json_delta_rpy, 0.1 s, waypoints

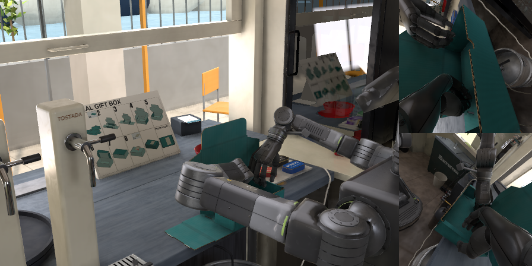R 539 -219 81, 0 0 -100, -4 100 0, 33, tips 15 23 124, 21 70 126, 4 71 125, -13 72 122, -28 73 109. L 579 -28 23, 43 26 -86, -47 88 3, 0, tips 12 -40 124, 23 -53 124, 4 -52 124, -10 -43 56, -22 -41 51. Base. Camera -378 930 729, 70 -64 -31, -68 -73 -2

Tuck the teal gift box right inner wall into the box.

{"right": {"position": {"x": 1.3, "y": -13.0, "z": 18.7}, "rotation": {"roll": 3.5, "pitch": 0.1, "yaw": -1.5}, "thumb": {"thumb_x": -0.2, "thumb_y": 0.0, "thumb_z": -0.1}, "index": {"index_x": 0.0, "index_y": -0.1, "index_z": 0.0}, "middle": {"middle_x": 0.0, "middle_y": 0.1, "middle_z": 0.0}, "ring": {"ring_x": 0.0, "ring_y": -0.1, "ring_z": 0.0}, "little": {"little_x": 0.1, "little_y": 0.2, "little_z": 0.0}}, "left": {"position": {"x": 0.5, "y": 0.7, "z": -0.5}, "rotation": {"roll": 0.1, "pitch": 0.0, "yaw": 0.5}, "thumb": {"thumb_x": 2.5, "thumb_y": -28.0, "thumb_z": -13.0}, "index": {"index_x": -2.7, "index_y": 11.4, "index_z": -4.9}, "middle": {"middle_x": 1.5, "middle_y": 13.2, "middle_z": -7.2}, "ring": {"ring_x": -0.1, "ring_y": -0.2, "ring_z": -0.1}, "little": {"little_x": 0.8, "little_y": 1.1, "little_z": 0.9}}, "base": {"forward": 0.0, "left": 0.3, "turn_left": 0.0}}
